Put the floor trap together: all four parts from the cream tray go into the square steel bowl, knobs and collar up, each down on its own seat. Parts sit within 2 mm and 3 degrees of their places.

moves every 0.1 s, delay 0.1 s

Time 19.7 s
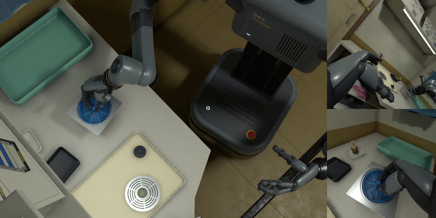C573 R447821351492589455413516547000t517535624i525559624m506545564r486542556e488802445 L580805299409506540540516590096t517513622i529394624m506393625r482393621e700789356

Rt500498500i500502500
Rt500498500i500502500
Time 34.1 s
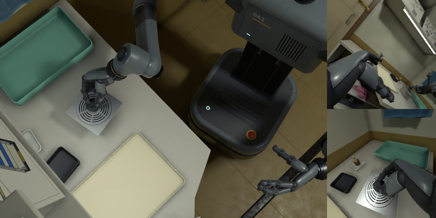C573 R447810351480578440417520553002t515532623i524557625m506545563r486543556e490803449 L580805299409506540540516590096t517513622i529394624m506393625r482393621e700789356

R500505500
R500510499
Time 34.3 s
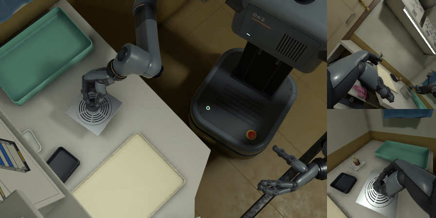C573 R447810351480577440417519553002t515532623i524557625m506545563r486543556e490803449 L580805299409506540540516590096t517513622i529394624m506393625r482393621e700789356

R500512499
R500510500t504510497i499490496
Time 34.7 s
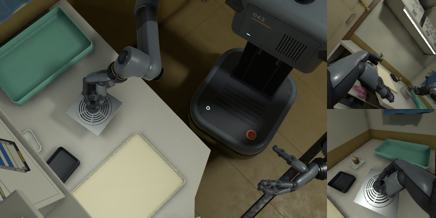C573 R447814351480577440417519553003t516532623i524557625m506545563r486543556e491804450 L580805299409506540540516590096t517513622i529394624m506393625r482393621e700789356

Rt499499500i500501500
Rt499498500i500502500
Rt500498500i500503500
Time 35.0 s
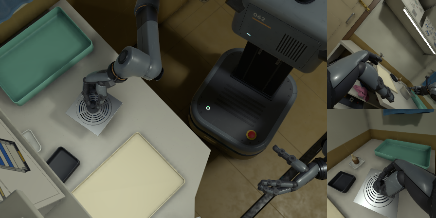C573 R447814351480577440417519553004t515531623i524558625m506545563r486543556e491804450 L580805299409506540540516590096t517513622i529394624m506393625r482393621e700789356

Rt501494500i501508500m500500502r500499502
Rt501492500i501513500m500499506r500499505
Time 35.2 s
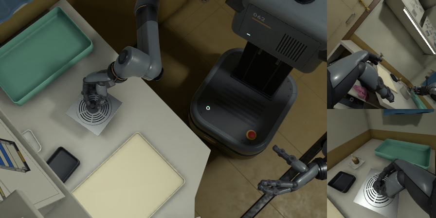C573 R447814351480577440417519553006t515529623i525558624m506545563r486543556e491804450 L580805299408506540540516590096t517513622i529394624m506393625r482393621e700789356

Rt501495500i501514500m500498507r500497507
Rt501498500i501513501m500499507r500498507
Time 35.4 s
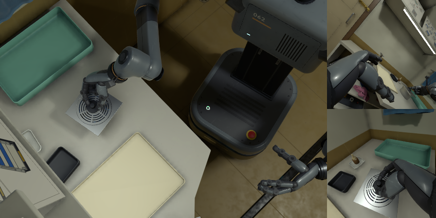C573 R447814351480577440417519553013t516524623i525563624m506544567r487542559e491804450 L580805299408506540540516590096t517513622i529394624m506393625r482393621e700789356

Ri501511501m500500506r500499505
Ri500503501r500500503
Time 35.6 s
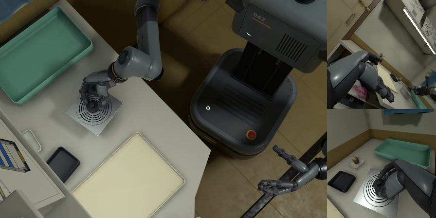C573 R447815351480578440417519553018t516523623i526572624m506543571r487540564e491804450 L580805299408506540540516590096t517513622i529394624m506393625r482393621e700789356

R500498500t500496500i500501500r500500502
R501492500t500495500
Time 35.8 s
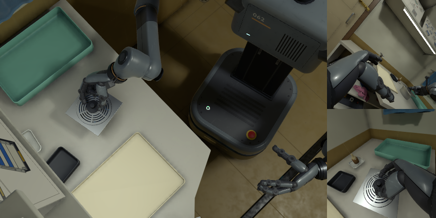C573 R446815351480578440417519553019t517524623i526574625m506543574r487540566e491804450 L579805299409506540540516590096t517513622i529394624m506393625r482393621e700789356

R500485500m500500501e494495497
R500475500e491492494
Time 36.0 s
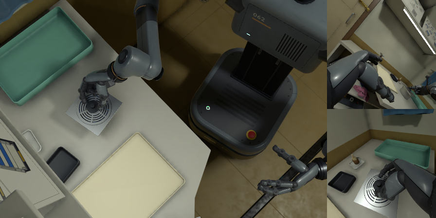C573 R447813351480578440417520553022t517520623i526574625m506544574r487540566e491804450 L580805299409506540540516590096t517513622i529394624m506393625r482393621e700789356

R500466500e489492490
R500459500
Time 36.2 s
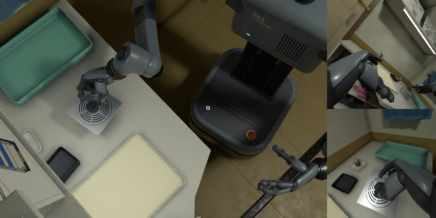C573 R447806351480578440417519553024t517519623i526574625m506543575r487540566e489802449 L580805299409506540540516590096t517513622i529394624m506393625r482393621e700789356

R500456500
R500459500
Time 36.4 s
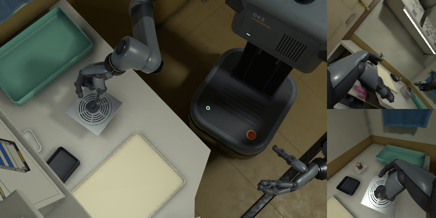C573 R447797351480577440417519553024t517519623i526574625m506543575r487540566e486801445 L580805299409506540540516590096t517513622i529394624m506393625r482393621e700789356

R500465500e488488485
R499475500
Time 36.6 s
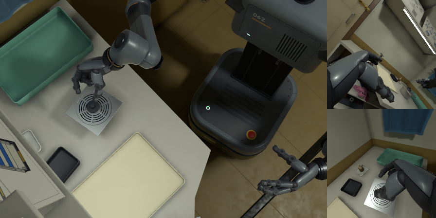C573 R447788351480578440417519553024t517519623i526574625m506543575r487540566e484799441 L580805299409506540540516590096t517513622i529394624m506393625r482393621e700789356

R500484500
R500493500
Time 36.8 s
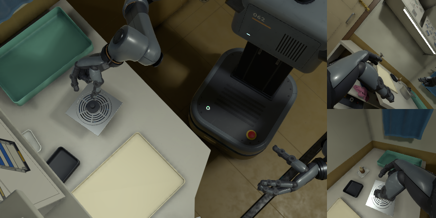C573 R447783351480578440417519553024t517519623i526574625m506543575r487540566e482796439 L580805299409506540540516590096t517513622i529394624m506393625r482393621e700789356

R500498500
hold
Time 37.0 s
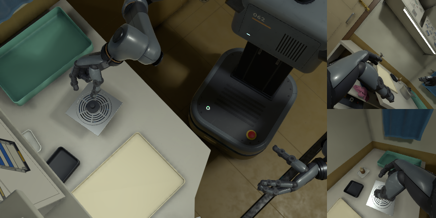C573 R447782351480578440417519553024t517519623i526574625m506543575r487540566e481796438 L580805299409506540540516590096t517513622i529394624m506393625r482393621e700789356

hold
hold
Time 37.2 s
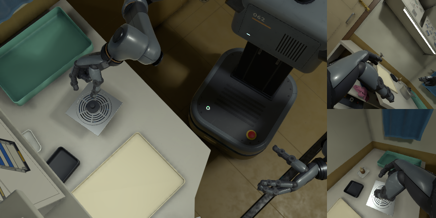C573 R447782351480578440417519553024t517519623i526574625m506543575r487540566e481796438 L580805299409506540540516590096t517513622i529394624m506393625r482393621e700789356

hold
hold
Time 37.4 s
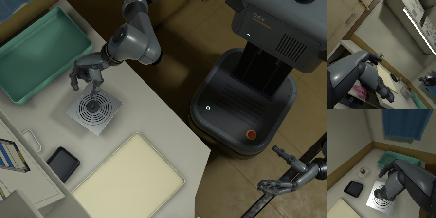C573 R447782351480578440417519553024t517519623i526574625m506543575r487540566e481796438 L580805299409506540540516590096t517513622i529394624m506393625r482393621e700789356

hold
hold
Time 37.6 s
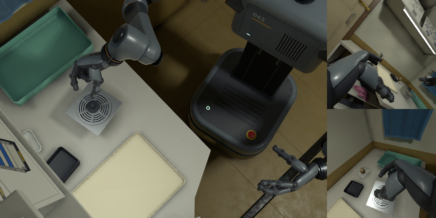C573 R447782351480578440417519553024t517519623i526574625m506543575r487540566e481796438 L580805299409506540540516590096t517513622i529394624m506393625r482393621e700789356

hold
hold
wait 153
done
